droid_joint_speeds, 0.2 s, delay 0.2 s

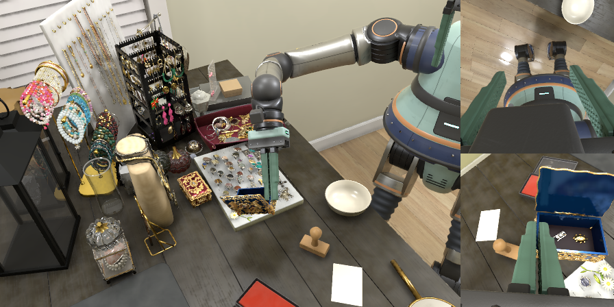R joints 67 54 -50 93 -99 62 18, 605 -232 147, 61 45 -65, 34 -89 -30, 2. L joints 152 2 -111 60 152 -108 57, 348 7 392, 0 0 -100, 0 -100 0, 80. Torso joints 330. Camera 1094 92 775, -57 -50 -65, -61 79 -7

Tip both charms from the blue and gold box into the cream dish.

[-0.06, 0.11, 0.16, 0.30, 0.70, 0.32, 0.14, 1.00, 0.00, 0.00, 0.00, 0.00, 0.00, 0.00, 0.00, 0.00, 0.000]
